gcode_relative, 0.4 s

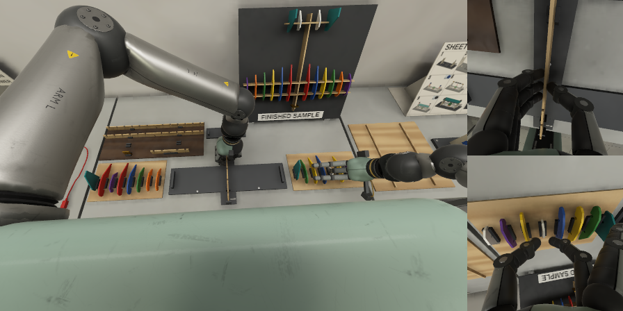R 341 -414 55, 34 14 -93, -5 99 14, 12, tips 0 -16 145, 23 101 130, 0 14 146, -23 102 130. L 425 3 42, 0 14 -99, -1 -99 -14, 3, tips 0 12 144, 23 -9 147, 0 -9 147, -23 -9 147. Base. Camera 116 -7 682, 45 -2 -89, -6 -100 0

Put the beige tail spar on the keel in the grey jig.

T1 G91 G1 X0.0 Y0.0 Z0.0 A0.0 B0.0 C0.0 S12.4
T2 G91 G1 X1.0 Y4.1 Z21.7 A0.1 B0.1 C1.5 S11.0
T2 M100 (thumb) 0.0 1.7 0.0
T2 M100 (index) 0.0 -3.3 0.0
T2 M100 (middle) 0.0 -3.2 0.0
T2 M100 (ring) 0.0 -3.2 0.0
